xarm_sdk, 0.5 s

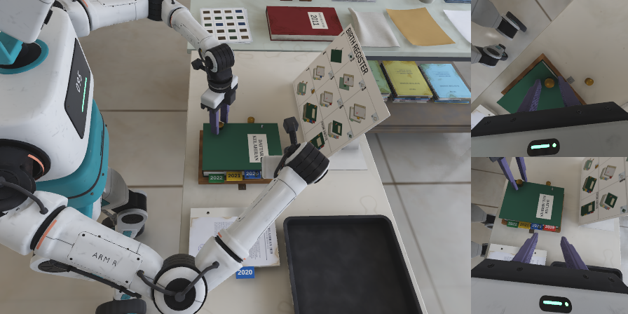R 569 -113 961, 7 49 -87, 99 -14 0, 60. L 454 144 868, 0 0 -100, 65 76 0, 45. Base. Camera 346 -534 1656, 14 56 -81, 98 -18 5
right.set_servo_cartesian([569.0, -112.7, 960.7, -179.9, -30.0, 81.9])
right.set_gripper_position(400)
left.set_servo_cartesian([453.6, 144.0, 868.4, 179.8, 0.0, 139.2])
left.set_gripper_position(299)
base.move(0.0, 0.0, 0.0)

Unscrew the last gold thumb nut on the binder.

left.set_servo_cartesian([453.9, 143.9, 868.7, 179.8, 0.0, 140.6])
left.set_gripper_position(0)
